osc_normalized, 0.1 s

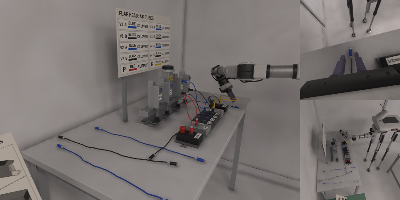R 687 -255 906, -57 1 -82, 3 100 0, 29. Base. Camera 469 1195 1300, 50 -82 -28, -85 -52 1

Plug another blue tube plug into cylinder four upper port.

[-0.045, 0.000, -0.051, 0.000, 0.000, -0.055, 0.66, 0.000, 0.000, 0.000]
